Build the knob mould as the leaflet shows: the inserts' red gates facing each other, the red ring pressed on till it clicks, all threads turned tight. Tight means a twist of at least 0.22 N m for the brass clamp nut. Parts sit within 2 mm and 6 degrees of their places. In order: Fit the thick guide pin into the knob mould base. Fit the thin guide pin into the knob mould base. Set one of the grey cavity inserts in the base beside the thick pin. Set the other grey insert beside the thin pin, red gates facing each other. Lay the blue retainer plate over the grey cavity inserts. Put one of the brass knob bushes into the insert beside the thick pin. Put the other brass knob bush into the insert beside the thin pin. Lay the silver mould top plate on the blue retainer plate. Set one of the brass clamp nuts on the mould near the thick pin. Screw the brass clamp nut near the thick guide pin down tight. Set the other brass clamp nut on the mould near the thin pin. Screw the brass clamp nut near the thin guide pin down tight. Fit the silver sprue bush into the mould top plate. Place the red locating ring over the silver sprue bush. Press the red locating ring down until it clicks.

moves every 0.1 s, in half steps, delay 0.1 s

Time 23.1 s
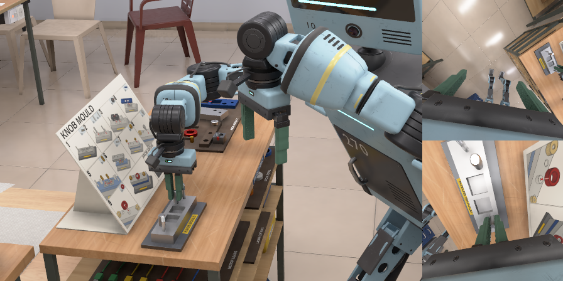C524 R468718640500600501404500527010e489666713 L520638544499600500456500590110e584619519

hold
R500502500
hold
R500502500500500500514
hold
hold
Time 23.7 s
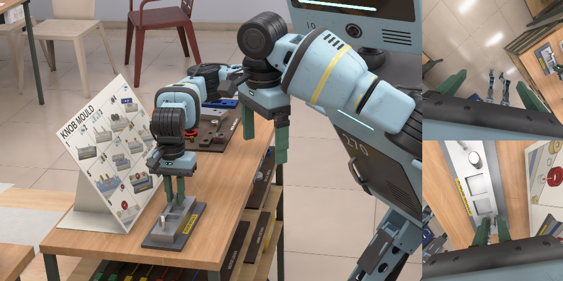C524 R468719640500600501404500527024e489666713 L520638544499600500456500590110e584619519

hold
R500496500
R500482500
R500464502
R500446514
R500442530500498500528
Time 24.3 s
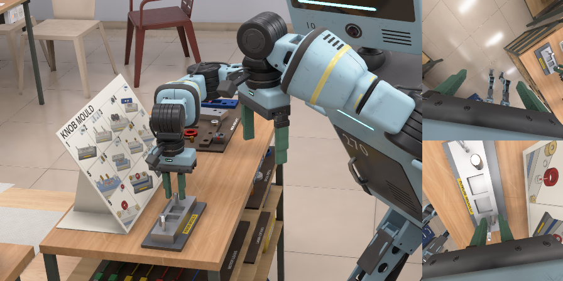C524 R468713640500600501404500527024e489663714 L520638544499600500456500590110e584619519

R500458553500482500500e513476550
R501480575500464500500
R501494599500454500500
R501500617500450500500
R502502626500450498500
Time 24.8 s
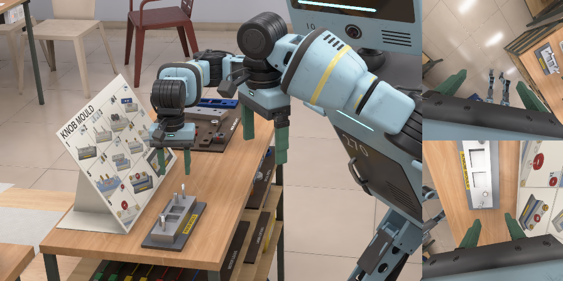C524 R468706659499600500400499500052e497661734 L520638544499600500456500590110e584620519

R500500623500450498500
R500500623500450500500
R500500623500450500500
R500500623502450500500
R502502624502450500500
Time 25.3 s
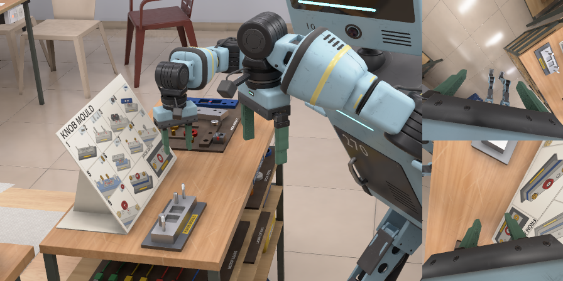C524 R468706693500600500411500455052e515659757 L520638544499600500456500590110e584620519

R500500623500450500500
R498500623500450500500
R491500618500446500500
R478500610500442500500
R453500600502446500500
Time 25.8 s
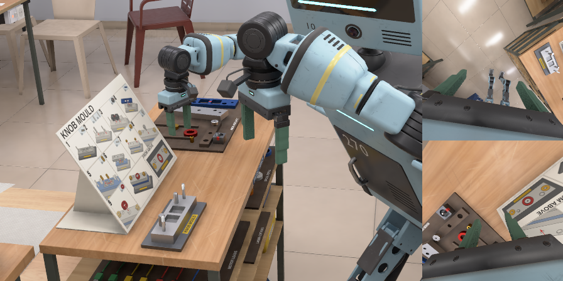C524 R467706726500600500442500419052e532657768 L520638544499600500456500590110e584620519

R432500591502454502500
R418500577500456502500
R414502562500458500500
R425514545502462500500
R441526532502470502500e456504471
